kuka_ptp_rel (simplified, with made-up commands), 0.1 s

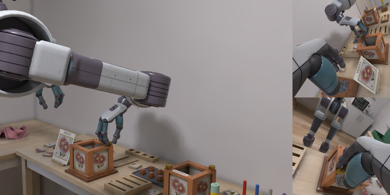R joints 83 9 -92 73 114 -94 -108, 553 130 153, -5 1 -100, -99 13 5, 19, tips 22 39 154, 33 78 155, 9 79 155. L joints 133 111 -129 121 104 -51 -40, 434 474 271, 13 -12 -98, -71 68 -17, 36, tips 22 -30 153, 34 -86 155, 9 -86 154. Torso joints 561. Base. Camera -369 -1225 652, 63 76 -18, 77 -64 2

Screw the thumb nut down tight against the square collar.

R: PTP_REL {A1 -0.49, A2 1.23, A3 0.75, A4 1.01, A5 0.13, A6 2.27, A7 3.47}
R: GRIP(1.5)
R: SET_thumb({thumb_x 0.0, thumb_y 1.2, thumb_z 0.0})
R: SET_index({index_x 0.0, index_y -2.3, index_z 0.1})
R: SET_middle({middle_x 0.1, middle_y 4.3, middle_z -0.5})
L: PTP_REL {A1 -0.01, A2 -0.04, A3 0.01, A4 0.05, A5 -0.07, A6 0.03, A7 0.11}
L: GRIP(36.4)
